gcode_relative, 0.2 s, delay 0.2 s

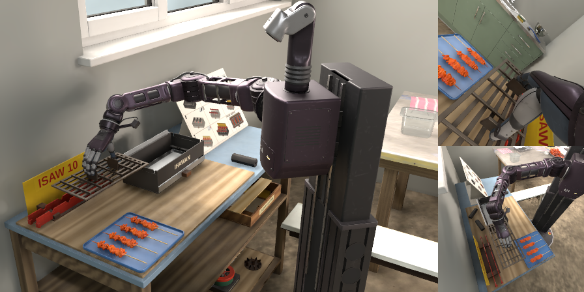R 561 -296 164, 3 3 -100, 62 79 4, 81, tips 14 -11 102, 18 98 99, 3 95 103, -10 95 100, -24 88 85. Base. Camera 489 1067 844, -20 -89 -41, -98 21 2

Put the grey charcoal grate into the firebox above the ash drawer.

G91 G1 X-32.3 Y-32.2 Z-2.3 A0.0 B0.0 C0.0 S79.9
